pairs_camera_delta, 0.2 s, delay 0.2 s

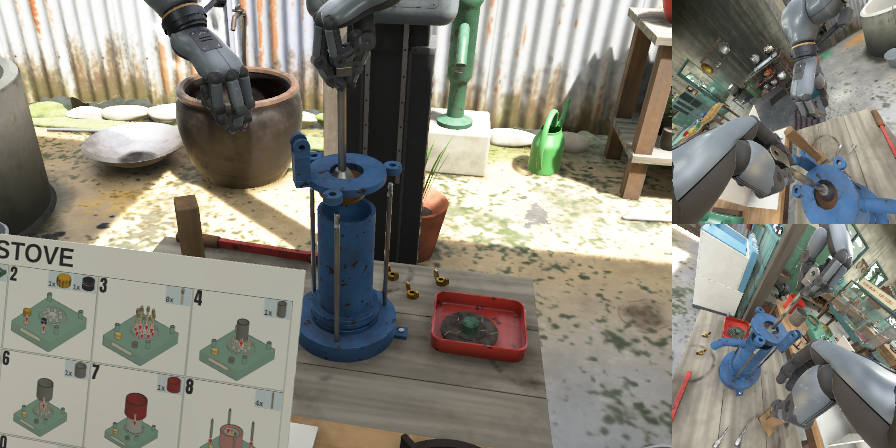R -162 -158 936, 1 86 52, 69 37 -62, 23, tips 17 27 124, 25 67 125, 6 67 124, -13 41 66. L 8 -195 825, -4 87 49, 96 -10 26, 2, tips 16 -37 123, 24 -56 125, 6 -53 124, -14 -43 56. Base. Camera 685, 0 -86 -51

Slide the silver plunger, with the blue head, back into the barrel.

R: position x=+0 y=-1 z=+1 rotation rx=-0.1 ry=+0.0 rz=+0.0 grip=-1 thumb thumb_x=+0 thumb_y=+0 thumb_z=+0 index index_x=+0 index_y=+0 index_z=+0 middle middle_x=+0 middle_y=+1 middle_z=+0 ring ring_x=+0 ring_y=+0 ring_z=+0 | L: position x=-1 y=+3 z=+4 rotation rx=+0.0 ry=-0.2 rz=+0.4 grip=-2 thumb thumb_x=+6 thumb_y=-35 thumb_z=-18 index index_x=-2 index_y=+19 index_z=-8 middle middle_x=+0 middle_y=+13 middle_z=-7 ring ring_x=+0 ring_y=+0 ring_z=+1 | base forward=+0 left=+0 turn_left=+0.0
